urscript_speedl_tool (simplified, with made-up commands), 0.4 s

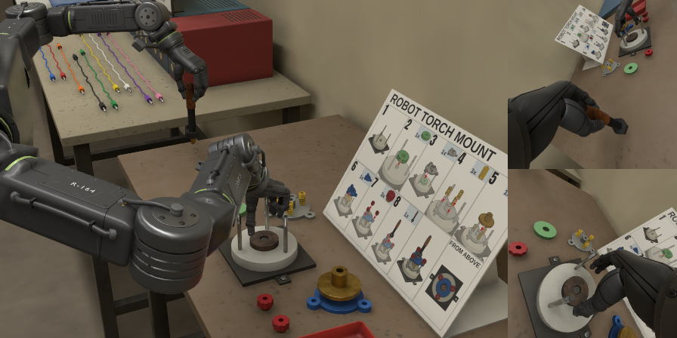R 7 632 1015, 0 100 0, 60 0 80, 68, tips 13 -1 105, 20 80 106, 5 79 106, -8 34 56, -18 33 50. L -160 526 1407, 0 100 0, -90 0 43, 15, tips 13 -24 105, 18 -53 106, 4 -50 105, -10 -45 102, -23 -46 92. Base. Camera 715, -1 46 89, 100 2 0

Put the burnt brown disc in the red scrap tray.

right: speedl(in_tool([0.002, 0.001, 0.074, 0.00, 0.00, 0.00]), a=5)
right: rq_move(39)
right: set_thumb([0.000, 0.000, 0.000])
right: set_index([0.000, 0.000, 0.000])
right: set_middle([0.000, 0.000, 0.000])
right: set_ring([0.000, 0.000, 0.000])
right: set_little([0.000, 0.000, 0.000])
left: speedl(in_tool([0.000, 0.000, 0.000, 0.00, 0.00, 0.00]), a=5)
left: rq_move(255)
left: set_thumb([0.000, 0.000, 0.000])
left: set_index([0.000, 0.000, 0.000])
left: set_middle([0.000, 0.000, 0.000])
left: set_ring([0.000, 0.000, 0.000])
left: set_little([0.000, 0.000, 0.000])
set_base([0.000, 0.000, 0.000])
